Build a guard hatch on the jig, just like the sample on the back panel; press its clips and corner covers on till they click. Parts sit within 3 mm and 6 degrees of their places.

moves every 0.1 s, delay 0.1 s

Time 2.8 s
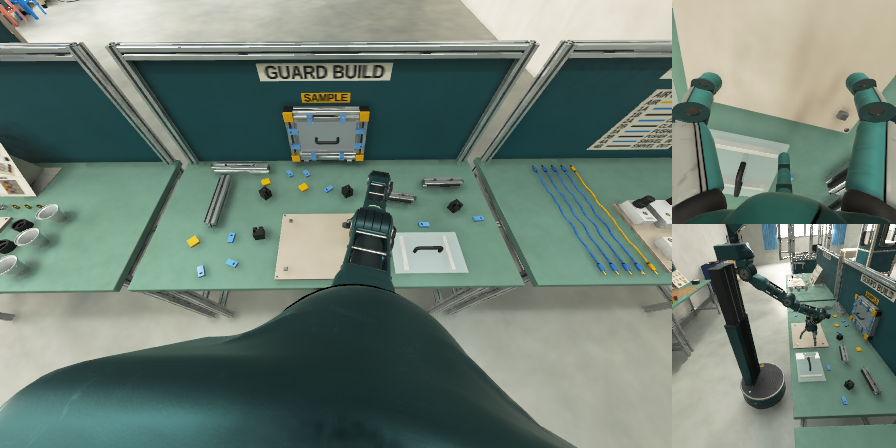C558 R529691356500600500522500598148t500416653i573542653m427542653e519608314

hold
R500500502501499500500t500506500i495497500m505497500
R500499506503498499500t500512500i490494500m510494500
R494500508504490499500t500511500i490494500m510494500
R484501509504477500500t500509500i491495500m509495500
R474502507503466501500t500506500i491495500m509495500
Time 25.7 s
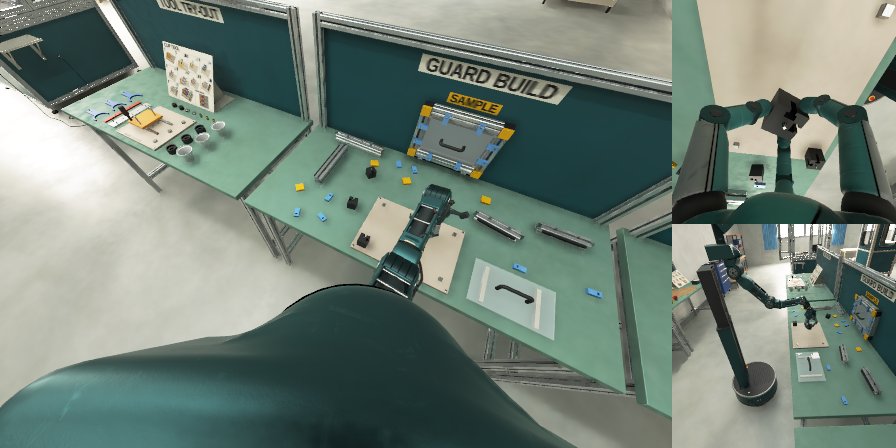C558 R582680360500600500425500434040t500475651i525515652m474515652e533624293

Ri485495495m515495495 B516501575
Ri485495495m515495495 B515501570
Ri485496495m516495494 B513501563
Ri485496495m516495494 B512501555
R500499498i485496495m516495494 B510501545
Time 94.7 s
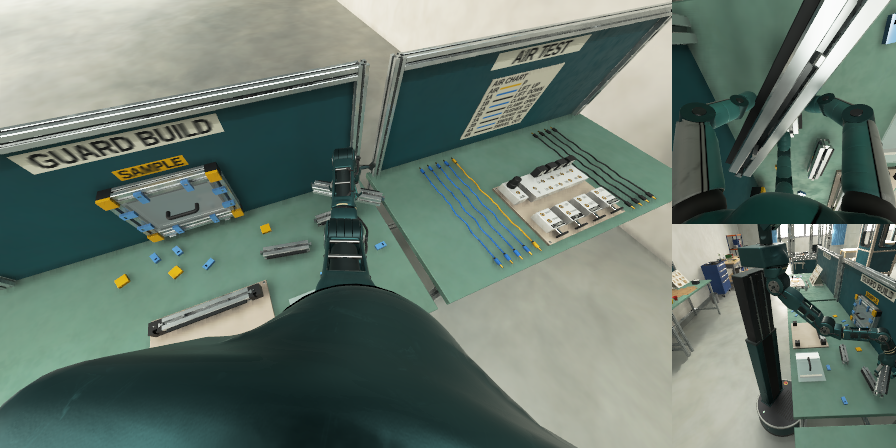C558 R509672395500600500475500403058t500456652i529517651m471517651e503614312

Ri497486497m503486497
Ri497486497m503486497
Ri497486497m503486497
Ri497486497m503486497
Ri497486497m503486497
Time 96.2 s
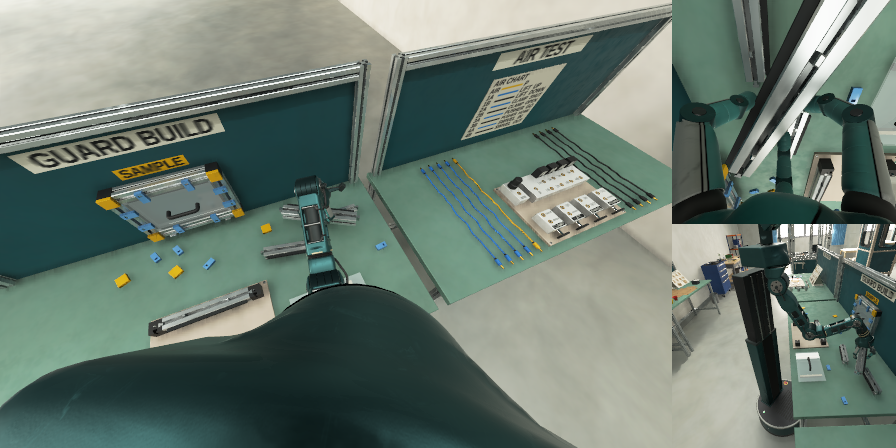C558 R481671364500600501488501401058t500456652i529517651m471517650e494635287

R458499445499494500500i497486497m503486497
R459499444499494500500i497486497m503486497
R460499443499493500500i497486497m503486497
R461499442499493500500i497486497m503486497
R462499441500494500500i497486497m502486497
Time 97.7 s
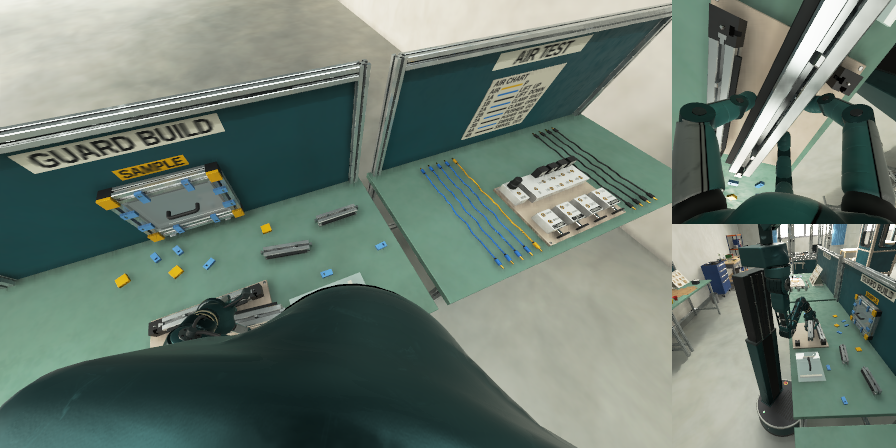C558 R423674265500600501526501403058t500456652i529517651m471517651e487645246

R474510436499493500500i497486497m503486497
R477515441500493500500i497486497m503486497
R480521449500494500500i497486497m503486497
R487522464499496500500i497486497m503486497
R494518483i497486497m503486497
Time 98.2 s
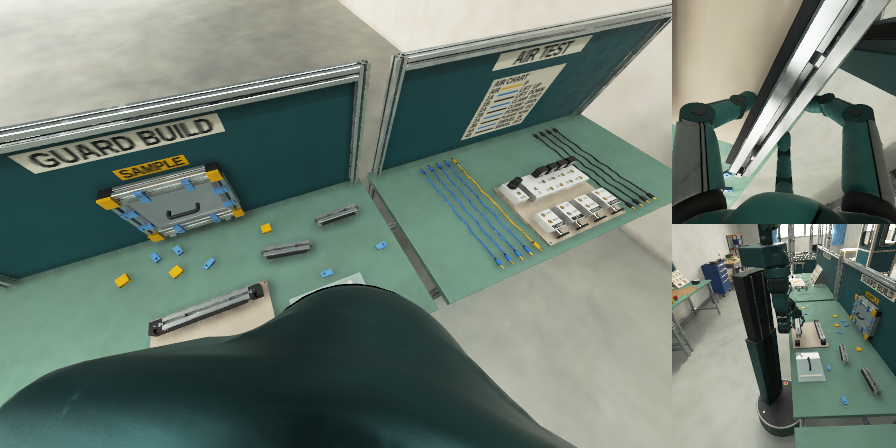C558 R412683238501600501536501407057t500456652i529517651m471517651e480643239

R498511496i497486497m503486497
R500504500i497486497m503486497
Ri497486497m503486497
Ri497486497m503486497
Ri497486497m503486497
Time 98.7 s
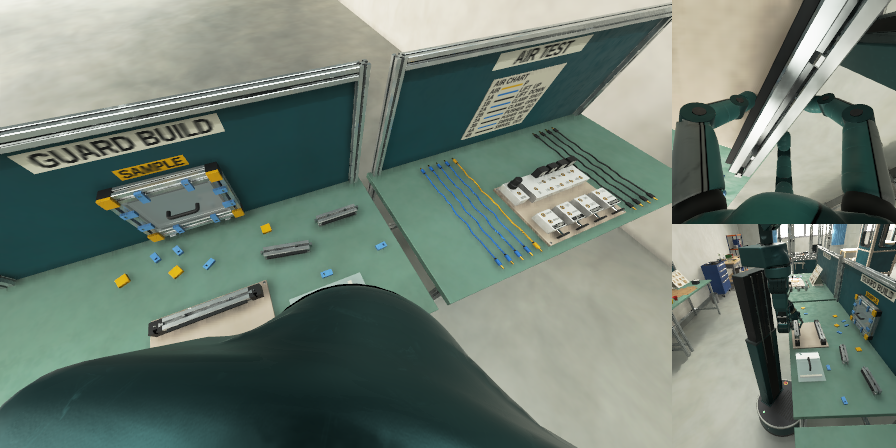C558 R412686236500600500537500407057t500456652i529517651m471517651e480643238

R500499500i497486497m503486497
R500500501501500500500i497486497m503486497
R501502501501500499500i497486497m503486497
R501503500i497486497m503486497
R499503499i497486497m503486497
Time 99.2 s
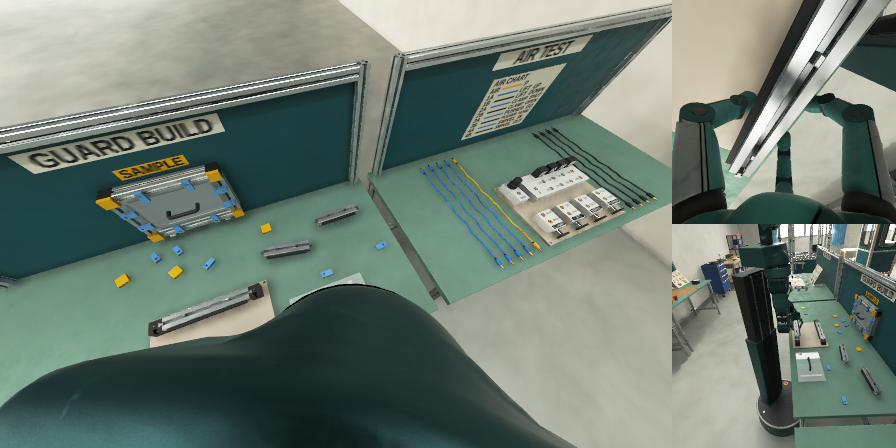C558 R412687236501600501537500407057t500456652i529517651m471517651e480643238

R498501499i497486497m503486497
R498500499500500501500i497486497m503486497
R500502500499500503500i497486497m503486497
R501503500i497486497m502486497
R501502500i497486497m502486497
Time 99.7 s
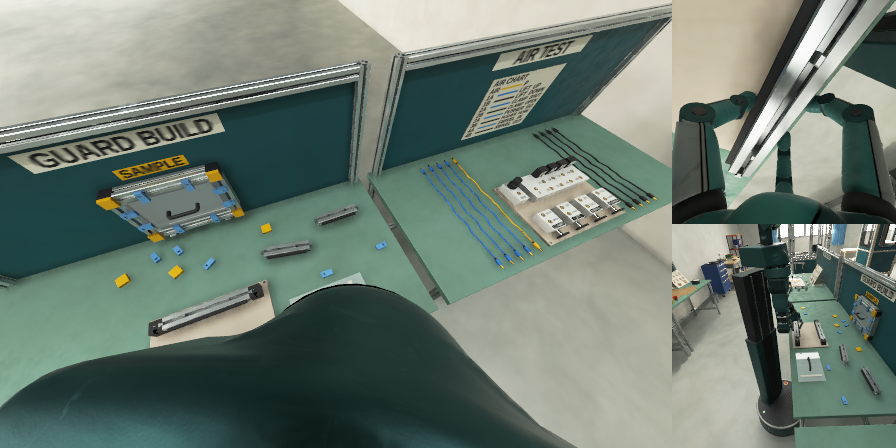C558 R411689236499600500537500407057t500456652i529517651m471517651e481643238

R501501500i497486497m502486497
Ri497486497m502486497
Ri497486497m503486497
Ri497486497m502486497
Ri497486497m502486498
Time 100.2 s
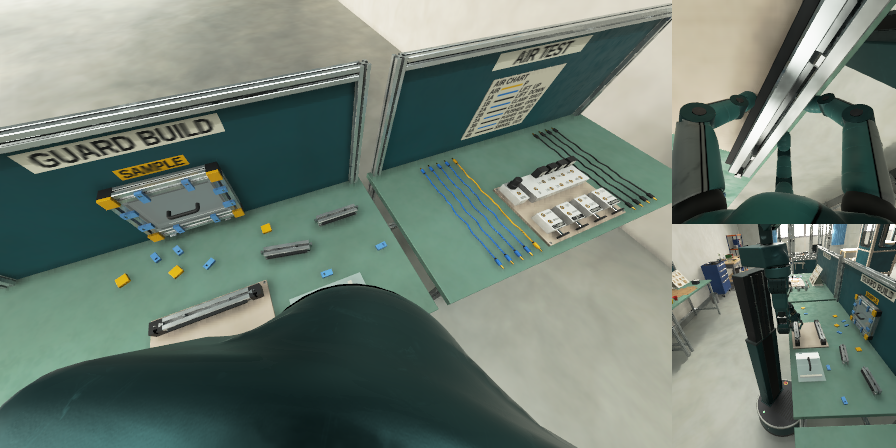C558 R412690236499600500537500407058t500456652i529517651m471517650e481643239

R500499500i497486497m502486498
R500501500i497486497m502486498
R500503500501500500500i497486497m503486497
R500503500i497486497m503486497
R500503500i497486497m503486497
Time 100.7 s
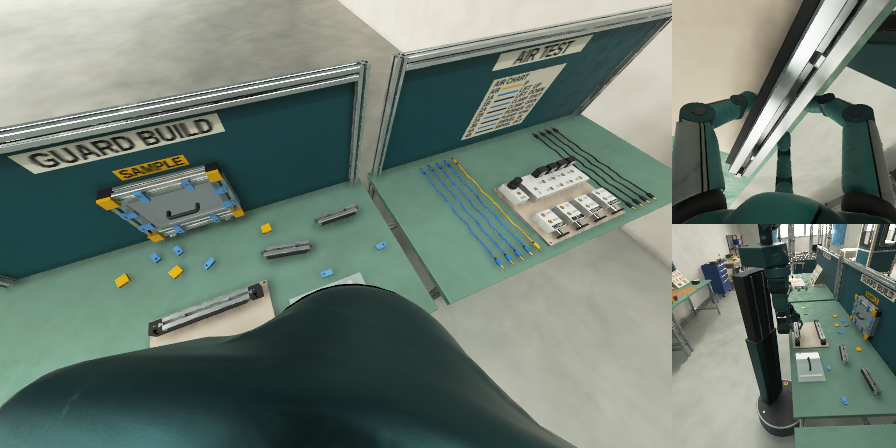C558 R411691236499600500537501407058t500456652i529517651m471517651e481643239

R500504500i497486497m503486497
R501503500i497486497m502486497
Ri497486497m502486497
R500499500i497486497m502486497
Ri497486497m502486498
Ri497486497m502486498
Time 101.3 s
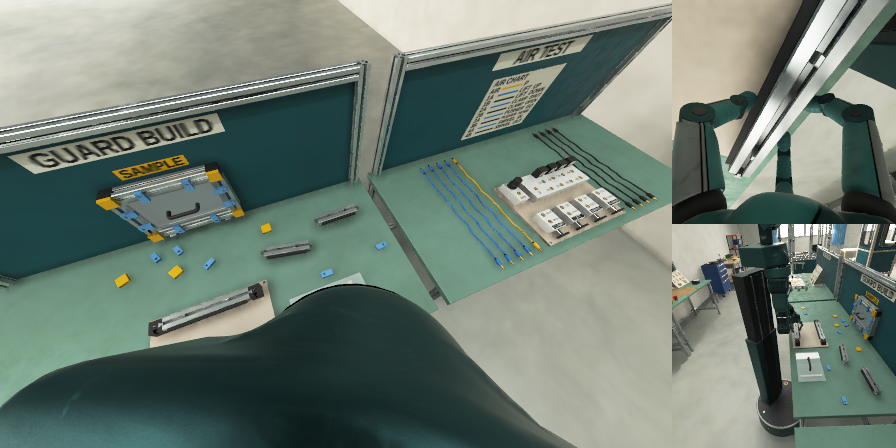C558 R411693236499600500537501407058t500456652i529517651m471517650e481643239

R500501500i497486497m502486498
R500505500i497486497m503486497
R501508500i497486497m503486497
R501509500i497486497m503486497
R500507500i497486497m503486497
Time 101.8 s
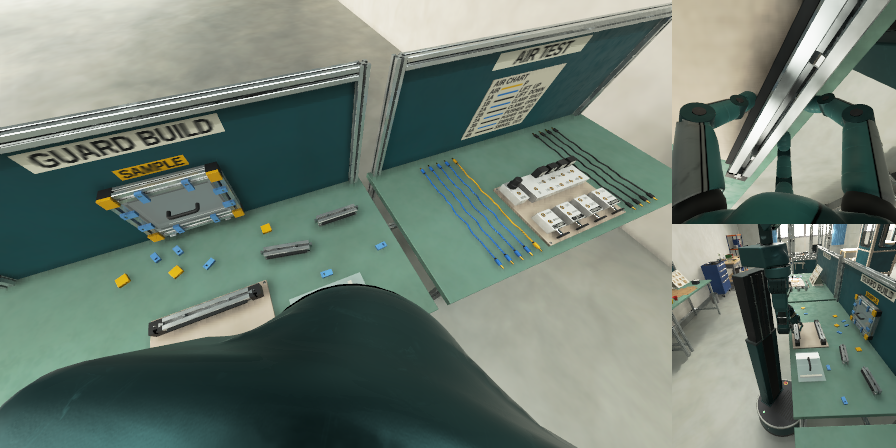C558 R412697236499600500537501407058t500456652i529517651m471517650e482644239

R500504500i497486497m503486497
R500501500i497486497m503486497
Ri497486497m502486497
Ri497486497m502486498
Ri497486497m502486498
Ri497486497m502486498
R500500500t500511498i497495499m502495499
Rt500499500i499500500m501500500
R500499500i501500500m499500500
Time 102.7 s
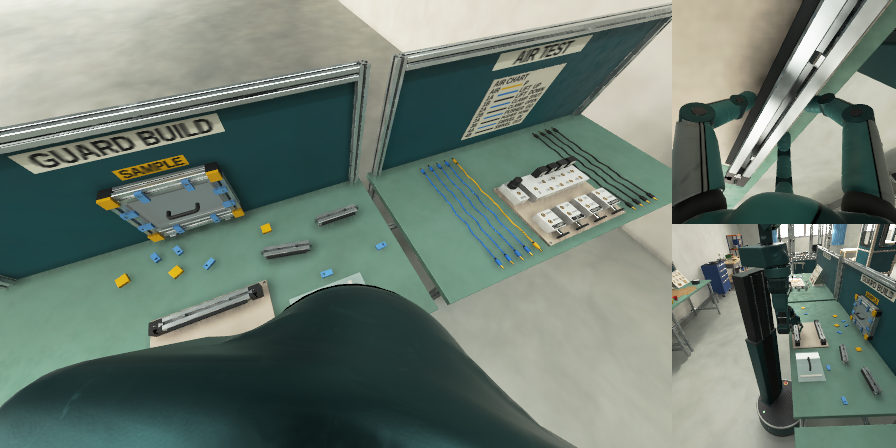C558 R411698236499600500537501407059t500455652i529517651m471517650e481644239

Rt500499500i502501500m498501500
R500497501t500499500i502501500m498501500
R500493501t500499500i503502500m497502500
R500486503499503501500t500492500i513507501m488507501
R499478508498507502500t500493500i516509501m485509501
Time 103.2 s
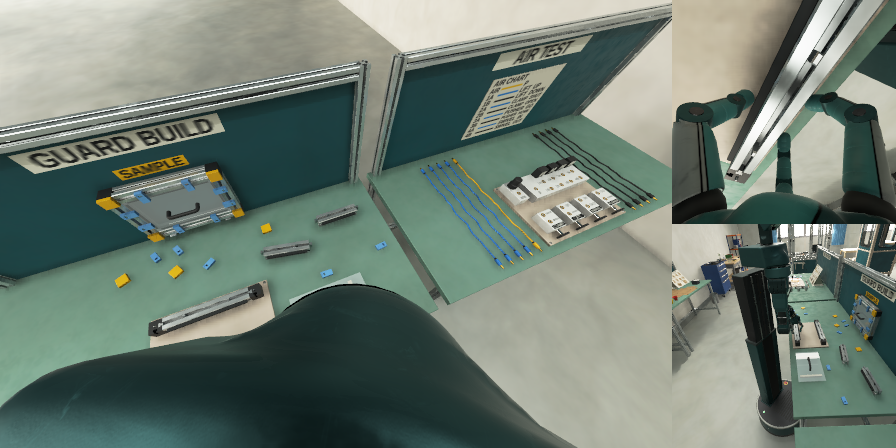C558 R411696236499600500536501407066t500452652i532519651m467519651e482644239

R496475519497517505500t500496500i511507501m485509501
R492475534495530510500t500502500i504502500m495503500
R489481547493540513500m501500500
R489488554493543515500
R490494556495544516500
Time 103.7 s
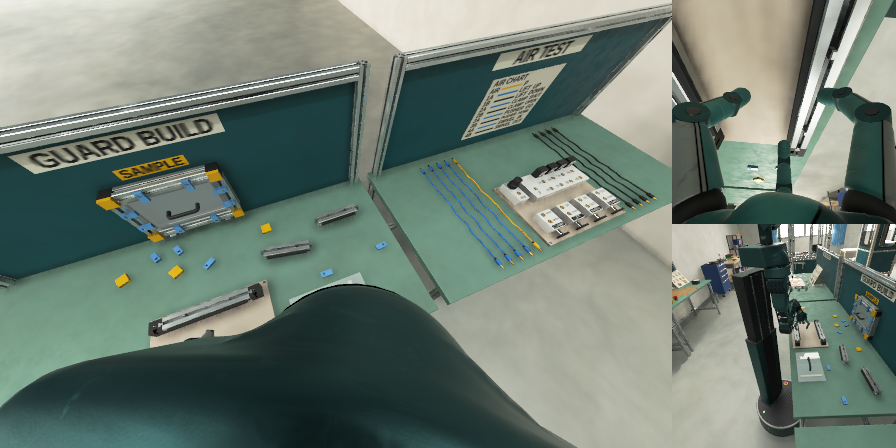C558 R406684256477597496480492402087t500448652i545526652m455526652e480643244

R492496557496544516500
R493497558495544516500
R495497559495544517500
R497498558495544517500
R499498556494543517500
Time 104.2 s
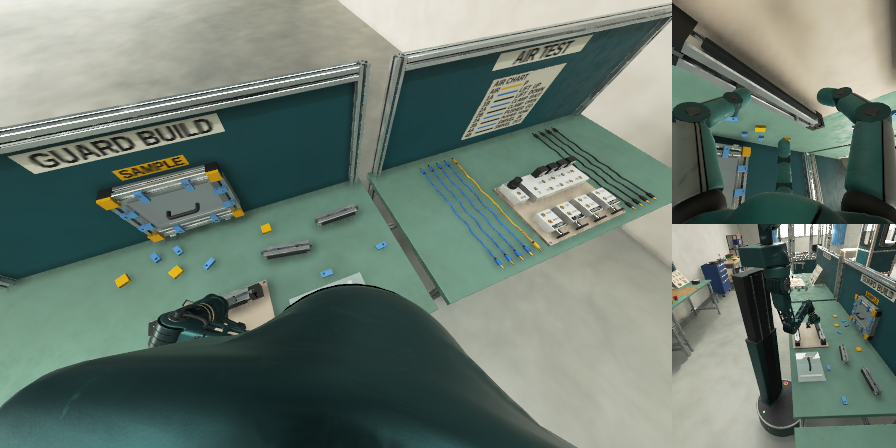C558 R402682288453587517421467448087t500449652i545526652m455526652e477642252

R501499555494543517500
R504500553494544516500
R506502551493544515500
R509503549493544515500
R512505547493545514500
